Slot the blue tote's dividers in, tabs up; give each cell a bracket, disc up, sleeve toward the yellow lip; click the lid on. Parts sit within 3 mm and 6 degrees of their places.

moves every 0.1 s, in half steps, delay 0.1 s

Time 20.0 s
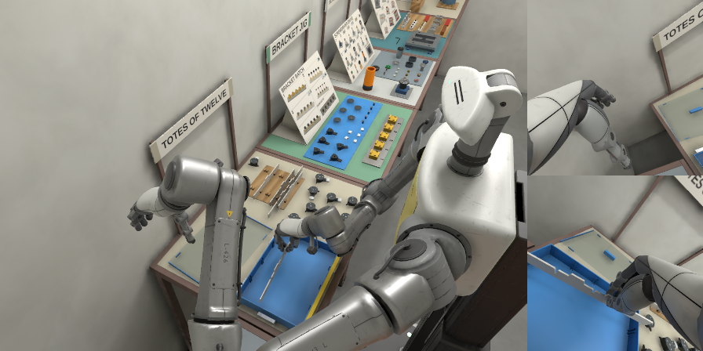C544 R512756429493600504413492549000t517542634i526557635m507559635r489545563e596741471 L444658377500600500591500459104t509510633i525388635m506387635r489387631e484657294

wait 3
R503498502
Rt502506498
hold
hold
R503506502501506498500
R503514502500512496500
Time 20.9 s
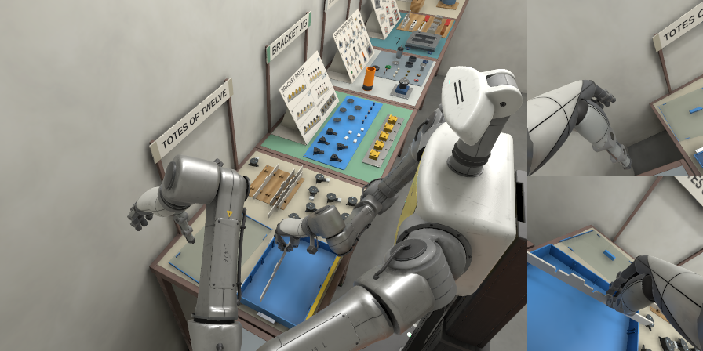C544 R512756429494600504413492549000t517542634i526557635m507559635r489545563e596741470 L444658377500600500591500459104t509510633i525388635m506387635r489387631e484657294

R502512501502510497500
R501508498504504498500t502506499
R501510498504500498500t502506499
R501514498t502506498
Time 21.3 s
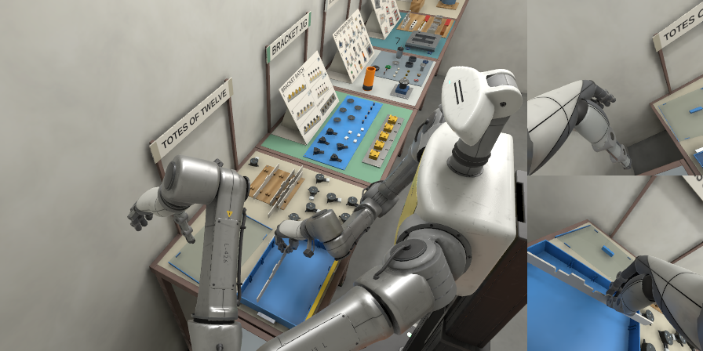C544 R512758429496600506416494554000t517542634i526557635m507559635r489545563e596741468 L444658377500600500591500459104t509510633i525388635m506387635r489387631e484657294

R503514499t503506498
R503514499500500500500t503506498
R503510499t503506498
R501504498t503506498
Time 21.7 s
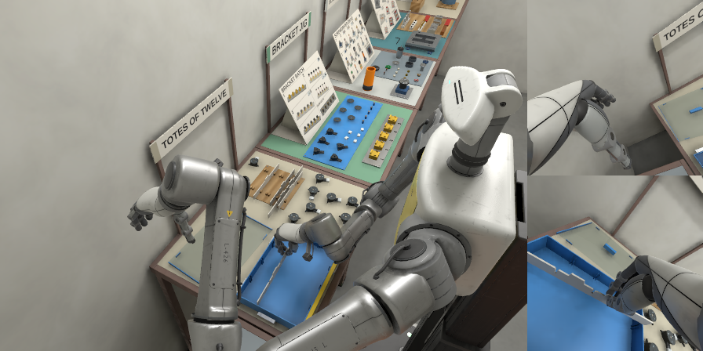C544 R512762429497600507416494553000t517542634i526557635m507559635r489545563e597742468 L444658377500600500591500459104t509510633i525388635m506387635r489387631e484657295

R500504500496500502500t503506498
R503508502495500504500t503506498
R505510503493500503500t503506499
R505508503493500503500t503506499
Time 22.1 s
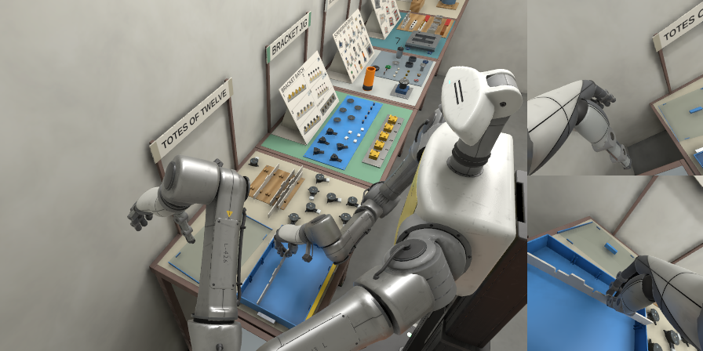C544 R512763429496600505416494554000t517542634i526557635m507559635r489545563e599742468 L444658377500600500591500459104t509510633i525388635m506387635r489387631e484657295

R502504504t503506498
Rt503506498
Rt503506498
Rt503506498
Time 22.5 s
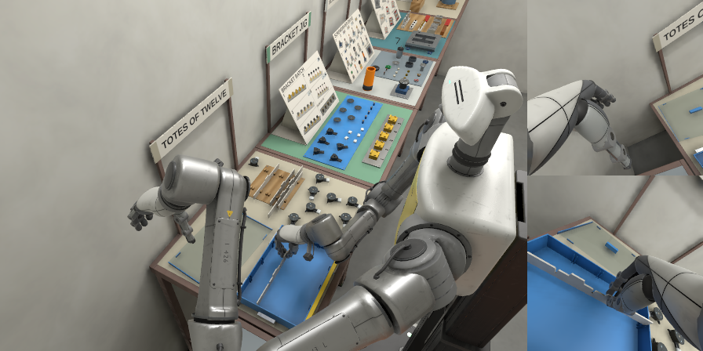C544 R512764429495600502416495554000t517543634i526557635m507559635r489545563e600742469 L444658377500600500591500459104t509510633i525388635m506387635r489387631e484657294

Rt503506498
Rt503506498
Rt503506499
Rt503506499
Rt503506498
R503504499t503506498e496498507
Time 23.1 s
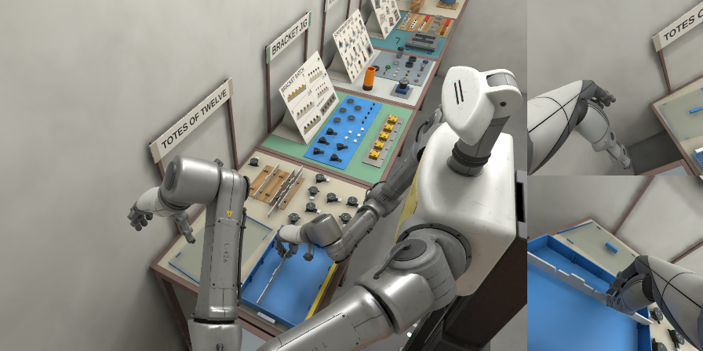C544 R512764429495600502416495554000t517542635i526557635m507559635r489545563e600742469 L444658377500600500591500459104t509510633i525388635m506387635r489387631e484657294

R503512499t503506498
R503520502497500501500t503506498
R503524502t503506498
R502522501t503506498
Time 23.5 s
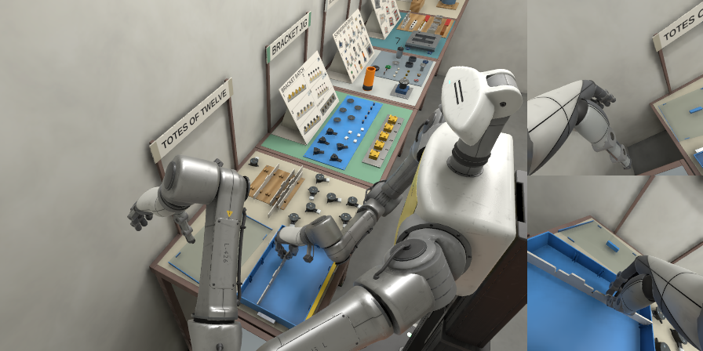C544 R512768429495600501416495554000t517543634i526557635m507559635r489545563e601742470 L444658377500600500591500459104t509510633i525388635m506387635r489387631e484657295

R503516499t503506498
R502508501t503506498
Rt503506499
Rt503506499
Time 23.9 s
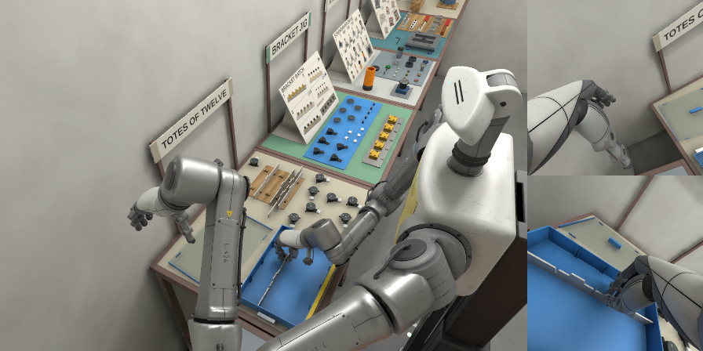C544 R512771429495600501416495554000t517542634i526557635m507559635r489545563e602742470 L444658377500600500591500459104t509510633i525388635m506387635r489387631e484657294

Rt503506498
Rt503506498
Rt503506498
Rt503506498
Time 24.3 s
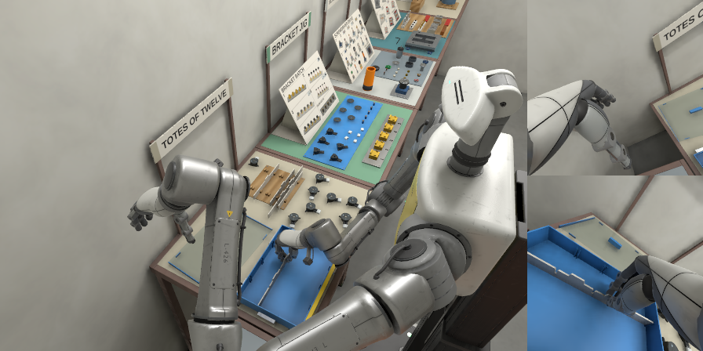C544 R512771429495600501416495554000t517543634i526557635m507559635r489545563e602742470 L444658377500600500591500459104t509510633i525388635m506387635r489387631e484657294

Rt503506498
Rt502504499i499497499
Rt501501500i500499500m500499500
Rt500499500i500501500m500501500
hold
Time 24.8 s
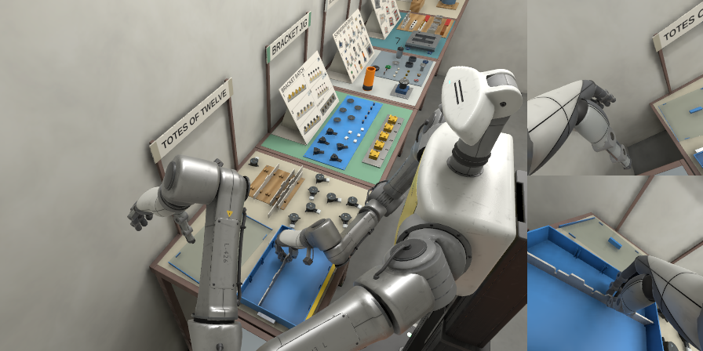C544 R512771429495600501416495554001t517541635i526558636m507559635r489545563e602742470 L444658377500600500591500459104t509510633i525388635m506387635r489387631e484657295

Ri500501500m500501500
Rt500499500i500501500m500502500
Rt500497500i500503500m500503500
Rt499495500i500506500m500505500r500499502
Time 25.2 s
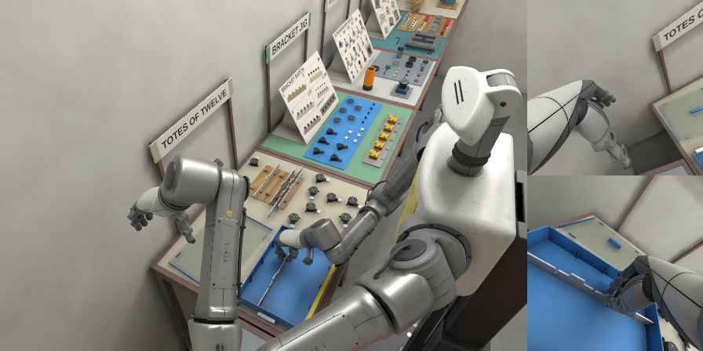C544 R512771429495600501416495554004t517540634i526560635m507562635r489545563e602742470 L444658377500600500591500459104t509510633i525388635m506387635r489387631e484657295

Rr500499505
Ri500504500r500499506
Rr500499505
hold
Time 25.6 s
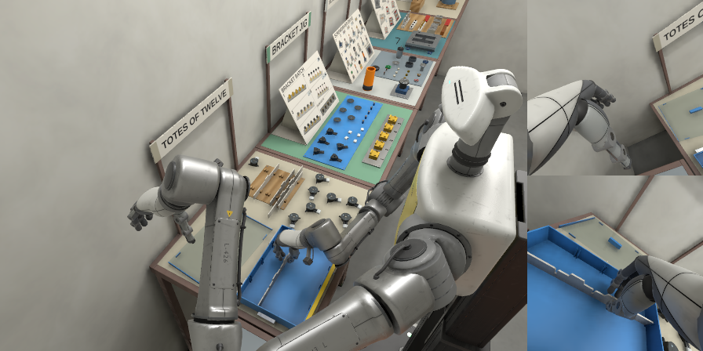C544 R512771429495600501416495554013t516536634i526565635m507565635r489544569e602742470 L444658377500600500591500459104t509510633i525388635m506387635r489387631e484657295

Rr500500502
Rr500500501
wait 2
R503496499
R504476500
R505456508
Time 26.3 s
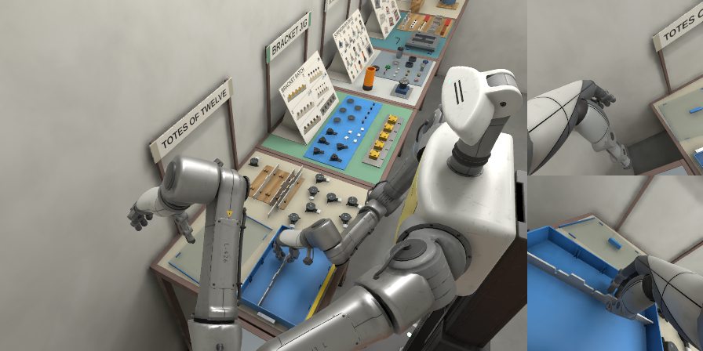C544 R512769429495600501416495554013t516536634i526566635m507565635r489544571e602742470 L444658377500600500591500459104t509510633i525388635m506387635r489387631e484657295

R505446538e490490529
R507452574503498499500
R510470608
R513488627502498501500e545474589
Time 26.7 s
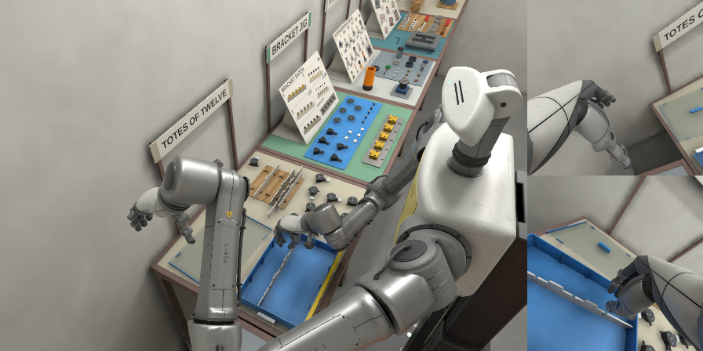C544 R513760442495600502415495553013t516536634i526566635m507565635r489544571e603740479 L444658377500600500591500459104t509510633i525388635m506387635r489387631e484657295

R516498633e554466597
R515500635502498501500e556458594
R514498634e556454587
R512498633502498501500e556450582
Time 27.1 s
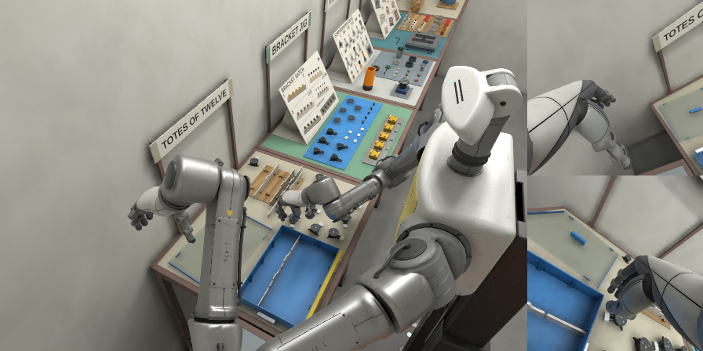C544 R516760470495600502415494552013t516536634i526566635m507565635r489544571e615731499 L444658377500600500591500459104t509510633i525388635m506387635r489387631e484657294

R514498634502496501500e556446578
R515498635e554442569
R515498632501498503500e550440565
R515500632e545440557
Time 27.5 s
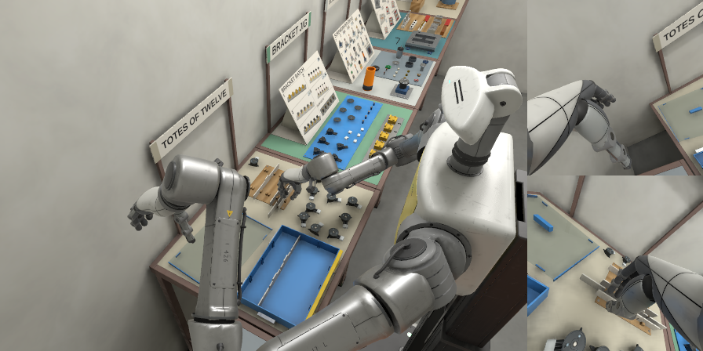C544 R518760499494600503413494550013t516536634i526566635m507565635r489544571e627719514 L444658377500600500591500459104t509510633i525388635m506387635r489387631e484657294

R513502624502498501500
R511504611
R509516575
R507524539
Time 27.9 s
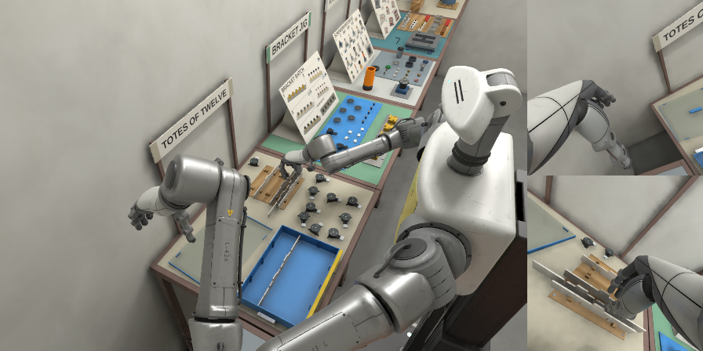C544 R520762521494600503413493549013t516536634i526566635m507566635r489544571e633710522 L444658377500600500591500459104t509510633i525388635m506387635r489387631e484657294

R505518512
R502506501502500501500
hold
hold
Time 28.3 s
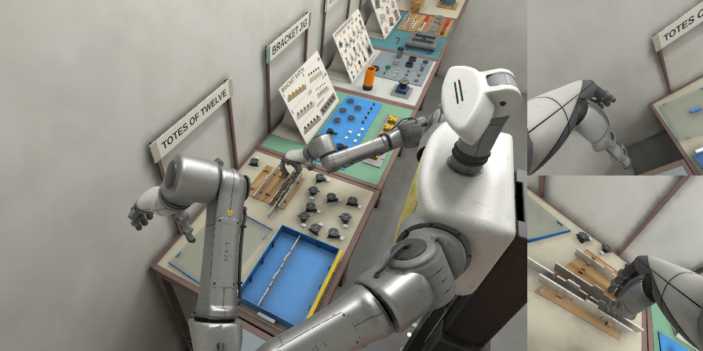C544 R520764523494600503413493549013t516536634i526566635m507566635r489544571e634710521 L444658377500600500591500459104t509510633i525388635m506387635r489387631e484657294

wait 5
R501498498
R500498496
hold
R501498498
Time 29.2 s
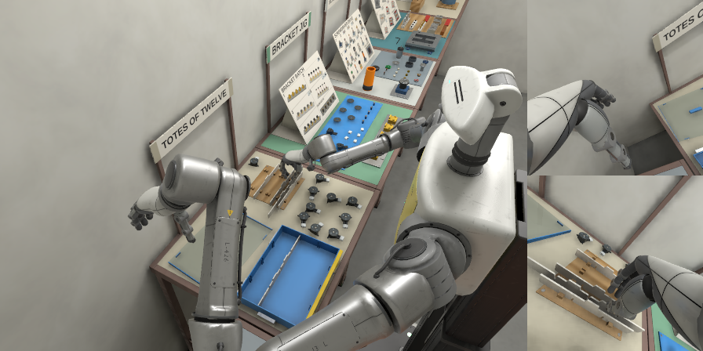C544 R520764522494600503413493549013t516536634i526566635m507566635r489544571e634711521 L444658377500600500591500459104t509510633i525388635m506387635r489387631e484657294

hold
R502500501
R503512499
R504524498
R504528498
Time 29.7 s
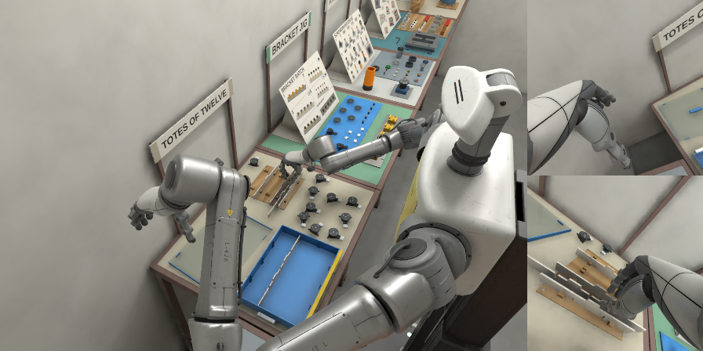C544 R520767522494600503413493549013t516536634i526566635m507566635r489544571e634712520 L444658377500600500591500459104t509510633i525388635m506387635r489387631e484657294

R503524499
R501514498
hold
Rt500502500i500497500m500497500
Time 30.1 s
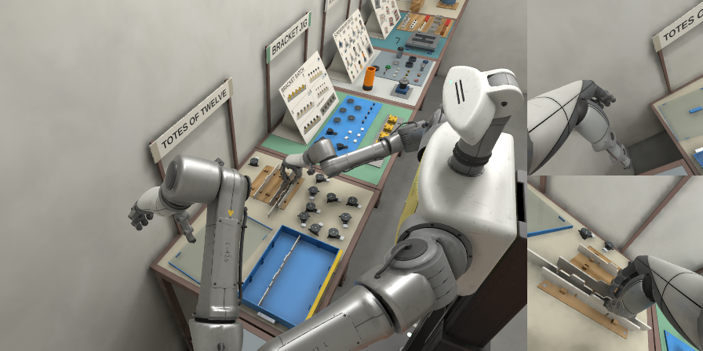C544 R520769522493600504413493548012t516537634i526565635m507566635r489544571e634713519 L445658377500600500591500459104t509510633i525388635m506387635r489387631e484657294

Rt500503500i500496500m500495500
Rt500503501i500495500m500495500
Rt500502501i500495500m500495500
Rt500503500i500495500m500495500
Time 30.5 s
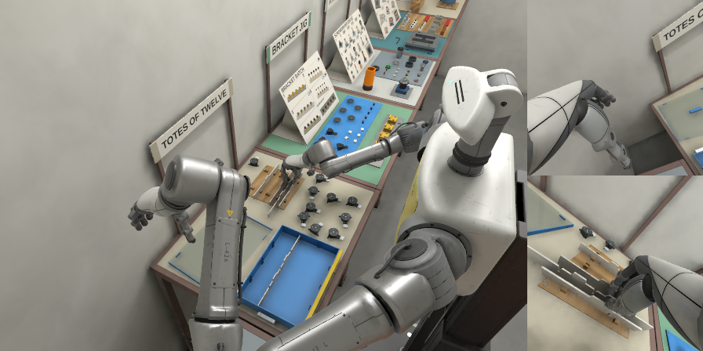C544 R520771522494600503413493549002t517541635i526559635m507559635r489544571e633714518 L444658377500600500591500459104t509510633i525388635m506387635r489387631e484657294

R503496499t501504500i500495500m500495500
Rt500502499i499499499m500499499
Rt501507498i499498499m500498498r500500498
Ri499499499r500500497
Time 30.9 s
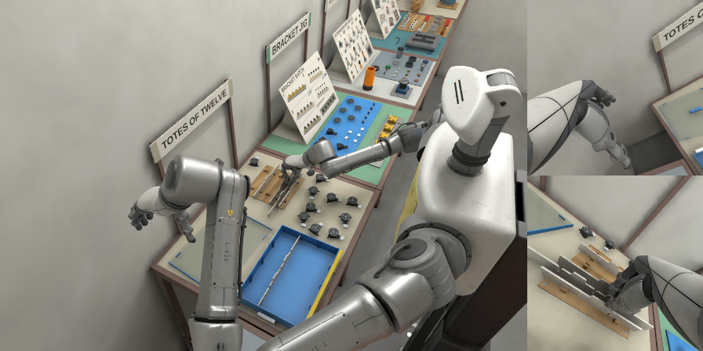C544 R520771522494600503413493549000t517541634i526558635m507558635r489544571e634714518 L444658377500600500591500459104t509510633i525388635m506387635r489387631e484657294

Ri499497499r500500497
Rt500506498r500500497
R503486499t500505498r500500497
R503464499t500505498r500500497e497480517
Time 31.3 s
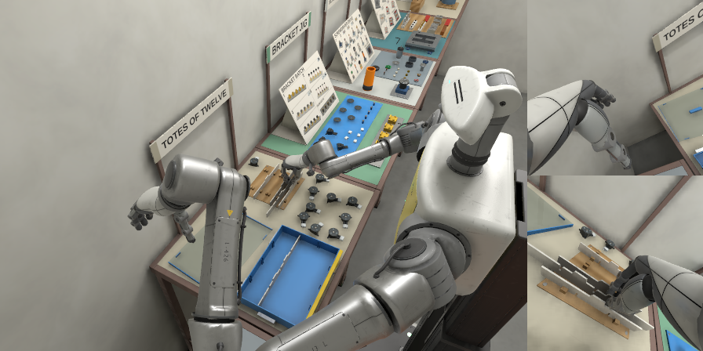C544 R520770522494600503413493549000t517542634i525558635m507558635r489544566e634713519 L444658377500600500591500459104t509510633i525388635m506387635r489387631e484657294

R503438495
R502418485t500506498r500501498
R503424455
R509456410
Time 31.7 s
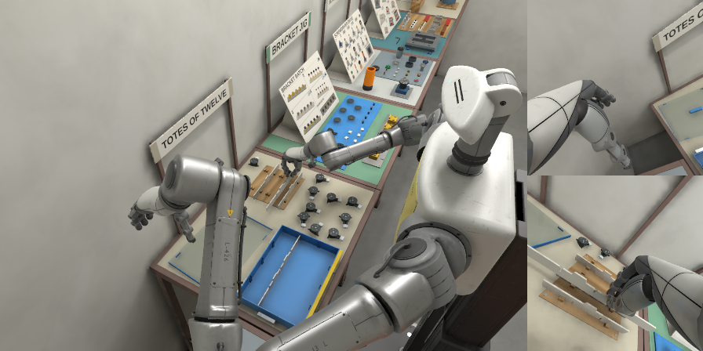C544 R521754516493600504413492549000t517542634i525558635m507558635r489545564e633708523 L444658377500600500591500459104t509510633i525388635m506387635r489387631e484657294

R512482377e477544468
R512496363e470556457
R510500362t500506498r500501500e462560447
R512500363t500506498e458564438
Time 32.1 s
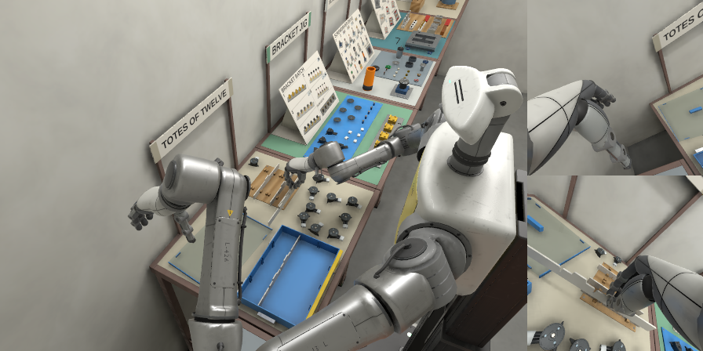C544 R523753492493600504413492549000t517542634i525558635m507558635r489545564e628719514 L444658377500600500591500459104t509510633i525388635m506387635r489387631e484657294

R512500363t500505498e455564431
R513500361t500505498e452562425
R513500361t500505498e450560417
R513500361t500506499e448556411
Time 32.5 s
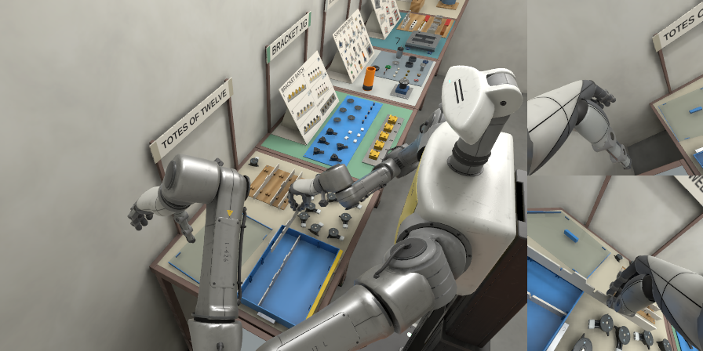C544 R525753464493600504413492549000t517542634i525558635m507558635r489545564e619732498 L444658377500600500591500459104t509510633i525388635m506387635r489387631e484657294

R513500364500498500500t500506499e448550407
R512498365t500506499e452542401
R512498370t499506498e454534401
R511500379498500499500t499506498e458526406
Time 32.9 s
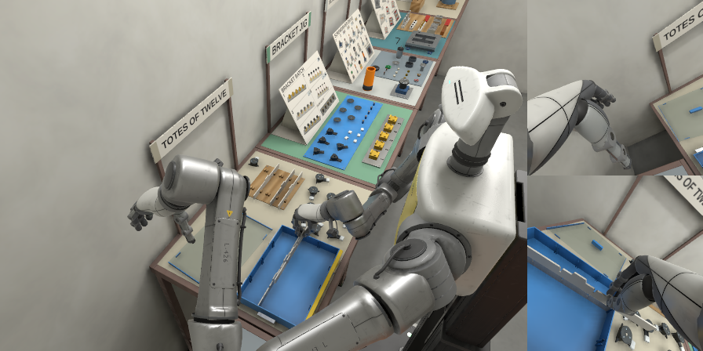C544 R527753436493600504413491548000t517542634i525558635m507558635r489545564e610741478 L444658377500600500591500459104t509510633i525388635m506387635r489387631e484657294

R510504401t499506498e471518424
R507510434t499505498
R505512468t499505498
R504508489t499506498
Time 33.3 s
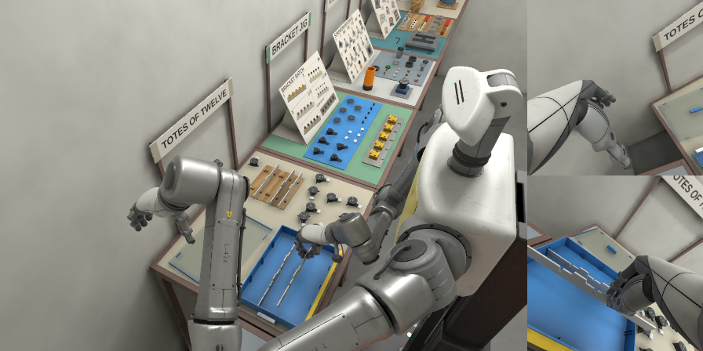C544 R528755420493600504413492548000t517542634i525558635m507558635r489545564e606744466 L444658377500600500591500459104t509510633i525388635m506387635r489387631e484657295

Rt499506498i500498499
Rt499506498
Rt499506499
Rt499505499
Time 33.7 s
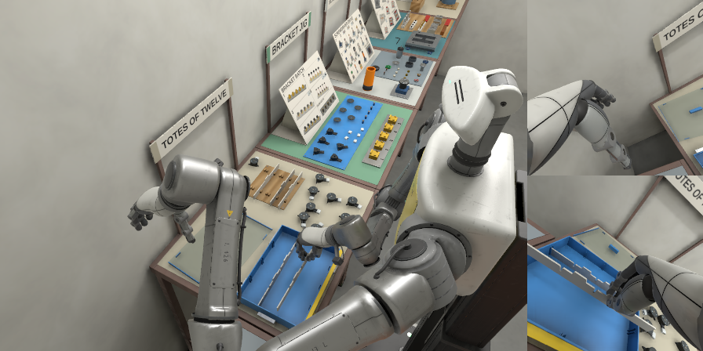C544 R528756420493600504413492548000t517542634i526558635m507558635r489545564e606744466 L444658377500600500591500459104t509510633i525388635m506387635r489387631e484657295

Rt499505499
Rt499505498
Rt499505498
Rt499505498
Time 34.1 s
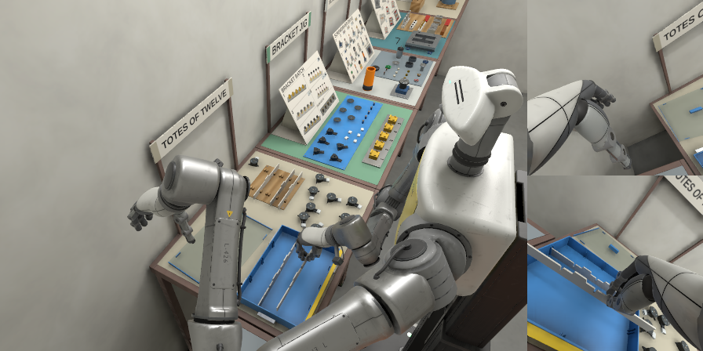C544 R528756420493600504413492548000t517542634i526558635m507558635r489545564e606744466 L444658377500600500591500459104t509510633i525388635m506387635r489387631e484657295

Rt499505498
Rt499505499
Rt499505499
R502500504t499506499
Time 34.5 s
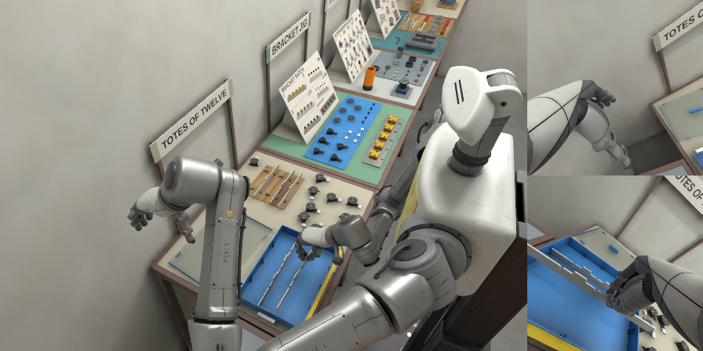C544 R528756420493600504413492548000t517542634i526558635m507558635r489545564e606744466 L444658377500600500591500459104t509510633i525388635m506387635r489387631e484657295

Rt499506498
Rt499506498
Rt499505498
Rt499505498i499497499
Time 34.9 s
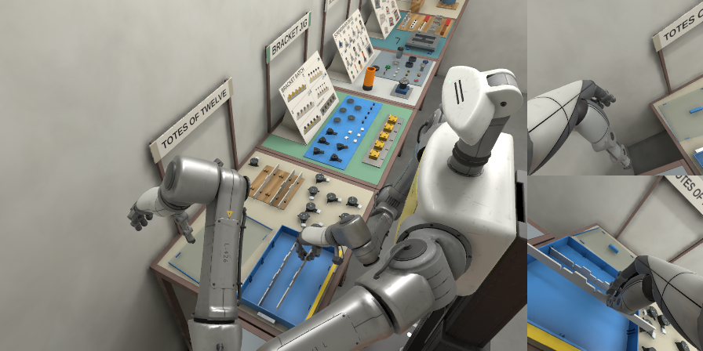C544 R528756420493600504413492548000t517542634i526558635m507558635r489545564e607744466 L444658377500600500591500459104t509510633i525388635m506387635r489387631e484657295

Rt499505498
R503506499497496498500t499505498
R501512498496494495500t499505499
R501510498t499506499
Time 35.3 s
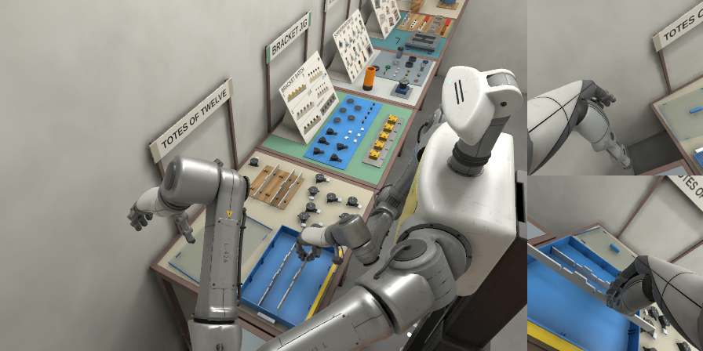C544 R528757420495600502412494546000t517542634i526558635m507558635r489545564e607744467 L444658377500600500591500459104t509510633i525388635m506387635r489387631e484657295

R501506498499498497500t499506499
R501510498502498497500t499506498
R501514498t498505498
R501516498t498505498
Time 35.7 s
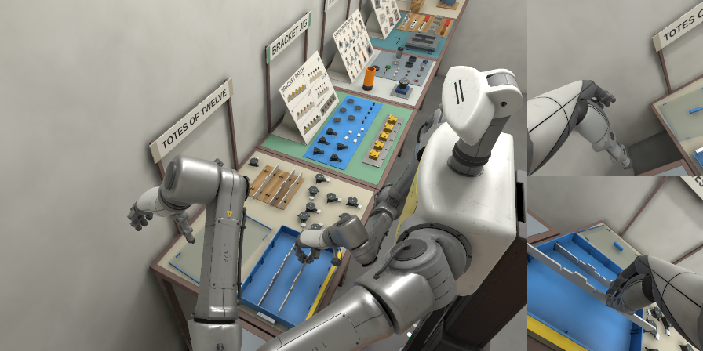C544 R528760419497600503411496545000t517542634i526558635m507558635r489545564e607744467 L444658377500600500591500459104t509510633i525388635m506387635r489387631e484657294

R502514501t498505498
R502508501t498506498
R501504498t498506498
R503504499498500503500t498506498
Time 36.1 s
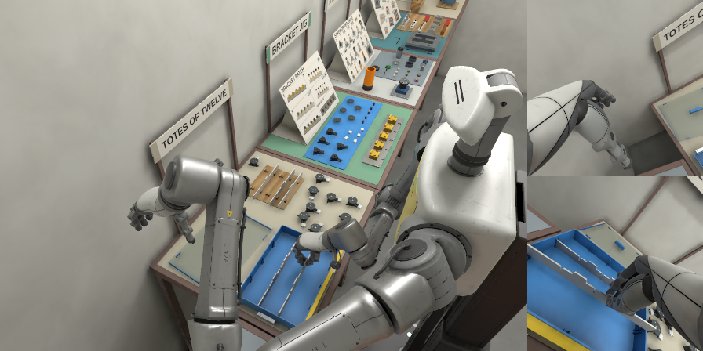C544 R528762419497600503411496545000t517542634i526558635m507558635r489545564e608744467 L444658377500600500591500459104t509510633i525388635m506387635r489387631e484657295

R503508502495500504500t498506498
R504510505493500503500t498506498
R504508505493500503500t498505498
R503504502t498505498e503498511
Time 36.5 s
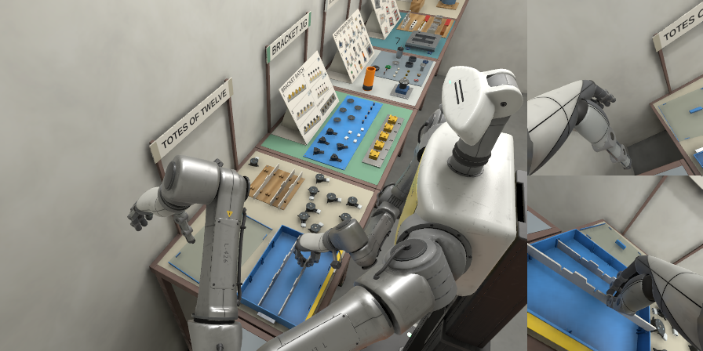C544 R528764419494600499411496545000t517542634i526558635m507558635r489545564e611744469 L444658377500600500591500459104t509510633i525388635m506387635r489387631e484657295

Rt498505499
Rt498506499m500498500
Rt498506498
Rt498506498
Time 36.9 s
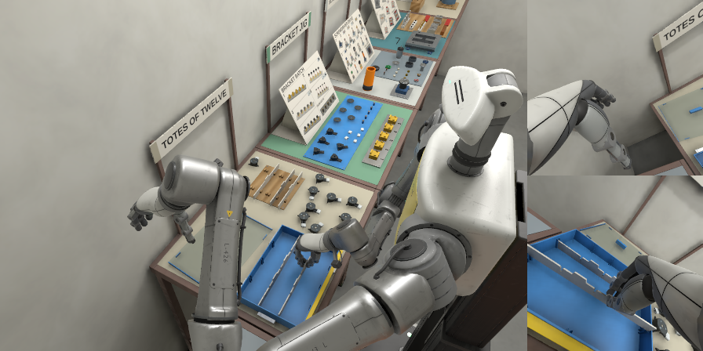C544 R528764419494600499411496546000t517542635i526558635m507558635r489545564e611744469 L444658377500600500591500459104t509510633i525388635m506387635r489387631e484657295

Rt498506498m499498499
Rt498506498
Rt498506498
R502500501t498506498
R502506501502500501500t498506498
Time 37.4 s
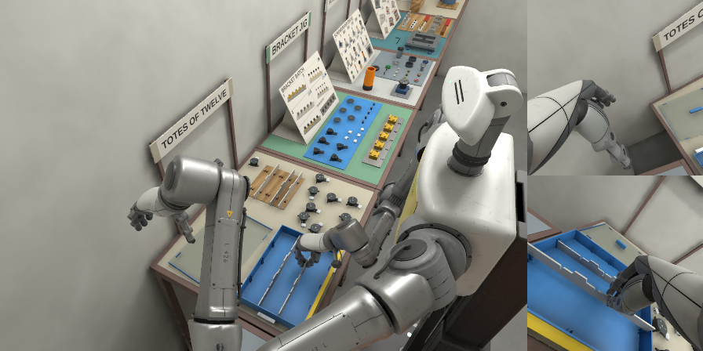C544 R528764419494600499411495545000t517542634i526558635m506558635r489545564e611744469 L444658377500600500591500459104t509510633i525388635m506387635r489387631e484657295

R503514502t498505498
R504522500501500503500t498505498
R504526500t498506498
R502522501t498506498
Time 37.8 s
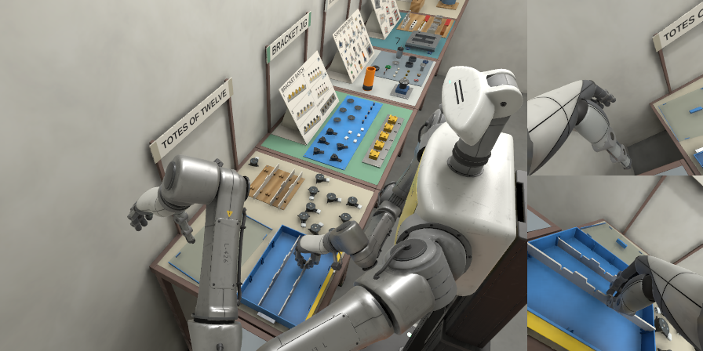C544 R528768419493600500411494545000t517542634i526558635m506558635r489545564e612744470 L444658377500600500591500459104t509510633i525388635m506387635r489387631e484657295

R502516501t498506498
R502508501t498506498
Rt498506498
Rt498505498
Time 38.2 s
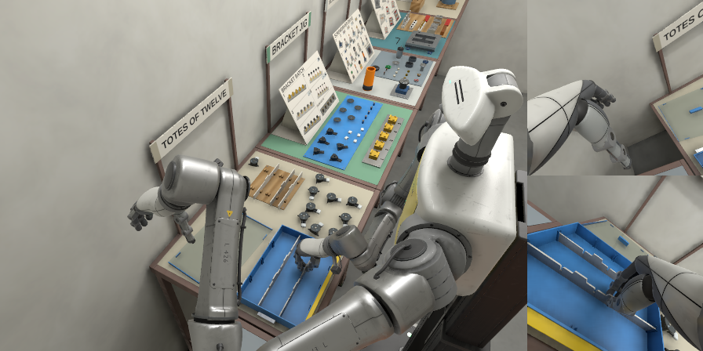C544 R528771419493600500411494545000t517542634i526558635m506558635r489545564e613744470 L444658377500600500591500459104t509510633i525388635m506387635r489387631e484657295

Rt498505498
Rt498505498
Rt498506498
Rt498506498
Rt498506499
Rt498504499i500498499
Rt499501500i500499500m500499500
Rt500500499i500501500m500501500
R502500501t500499500
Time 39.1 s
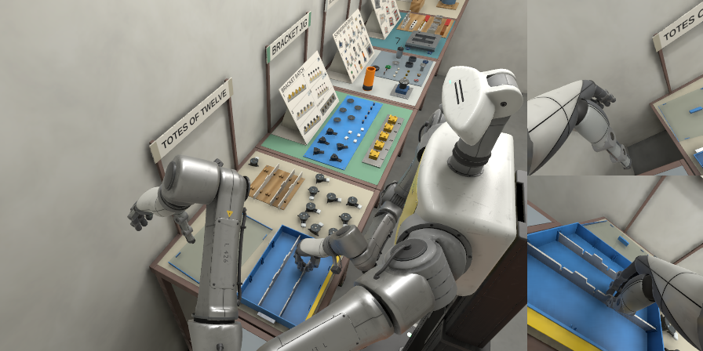C544 R528771419493600500411494545001t517541634i526558635m506558635r489545564e613744470 L444658377500600500591500459104t509510633i525388635m506387635r489387631e484657295

Ri500501500m500501500
Rt500499500i500501500m500502500
Rt500497500i500503500m500503500
Rt499495500i500506500m500506500r500499502
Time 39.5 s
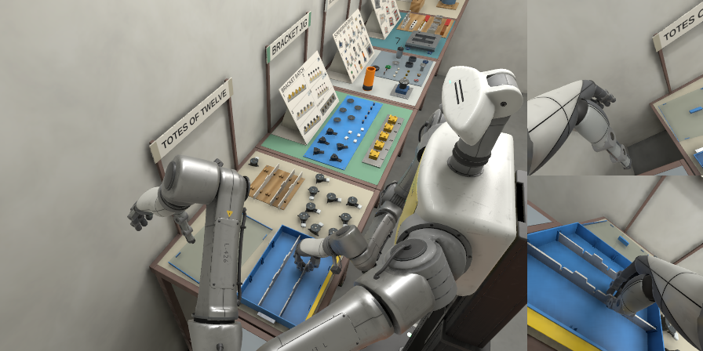C544 R528771419493600499411494545003t517540634i526560635m506560635r489545564e613744470 L444658377500600500591500459104t509510633i525388635m506387635r489387631e484657295

Rt499496500r500499505
Rm500504500r500499505
Rr500499505
hold
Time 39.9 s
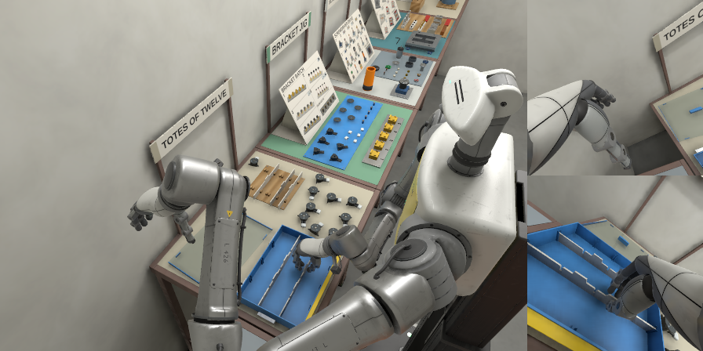C544 R528771419493600500411494545013t516536634i526565635m506565635r489544569e613744470 L444658377500600500591500459104t509510633i525388635m506387635r489387631e484657295

hold
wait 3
R503496499
R503480499e487500499
R503460507e483498501
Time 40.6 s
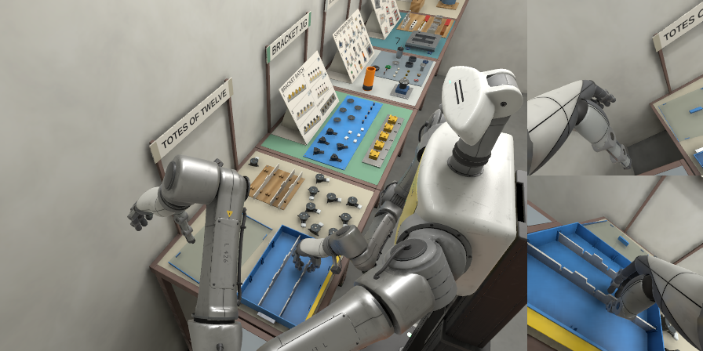C544 R528771419493600500411494546014t516536634i526565635m506566635r489544571e613744470 L444658377500600500591500459104t509510633i525388635m506387635r489387631e484657295

R500446528e485494514
R498444555501502498500e491490532
R496464586503502499500e503482558
R494486613e522474581
